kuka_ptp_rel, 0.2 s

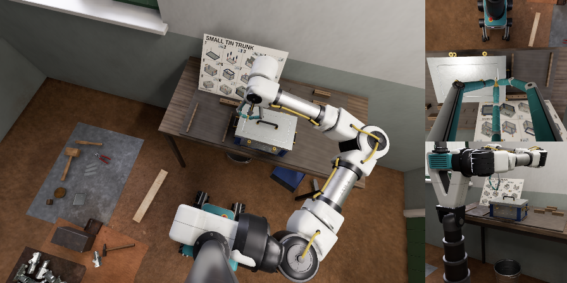R joints 94 28 -80 114 96 -99 28, 506 -10 233, 1 1 -100, 52 85 1, 7, tips 0 -10 199, 9 5 199, -8 5 200. Torso joints 400. Base. Camera 45 11 1049, 34 11 -93, 29 -96 0

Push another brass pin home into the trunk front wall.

PTP_REL {A1 -0.29, A2 3.65, A3 1.01, A4 6.93, A5 1.76, A6 -0.19, A7 2.85}
GRIP(0.0)
